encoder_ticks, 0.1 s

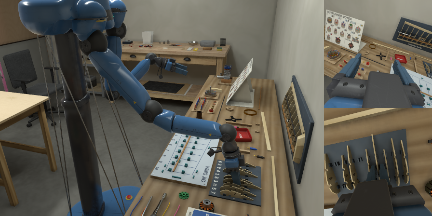R joints 15 35 51 0 -72 1, 672 -376 30, 25 -7 -97, -27 -96 0, 13. L joints 33 -15 144 34 -66 -28, 467 330 310, 94 0 -34, 0 -100 0, 94. Torso joints 732. Base. Camera 424 -1284 752, -6 92 -40, 100 6 -2
2220,2450,2631,2047,1234,2054,13,2422,1875,3687,2435,1294,1734,94,732,0,0,2048

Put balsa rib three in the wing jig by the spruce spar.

2220,2450,2631,2047,1234,2054,0,2422,1875,3687,2435,1294,1734,94,732,0,0,2048
